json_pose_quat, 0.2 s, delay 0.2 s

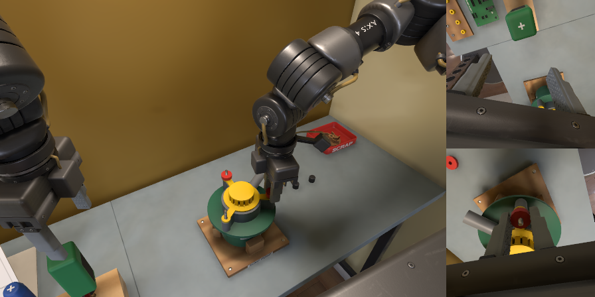R 409 -15 960, 0 0 -100, -98 18 0, 25. L 385 346 1093, 0 0 -100, 90 -43 0, 74. Camera 70 231 1432, 71 -29 -65, -41 -91 -4
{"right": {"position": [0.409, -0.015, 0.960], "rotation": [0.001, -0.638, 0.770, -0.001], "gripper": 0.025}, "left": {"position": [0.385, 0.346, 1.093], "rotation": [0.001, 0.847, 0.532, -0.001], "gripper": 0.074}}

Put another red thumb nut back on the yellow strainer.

{"right": {"position": [0.410, -0.015, 0.958], "rotation": [0.001, -0.346, 0.938, -0.001], "gripper": 0.000}, "left": {"position": [0.385, 0.346, 1.094], "rotation": [0.001, 0.847, 0.532, 0.000]}}
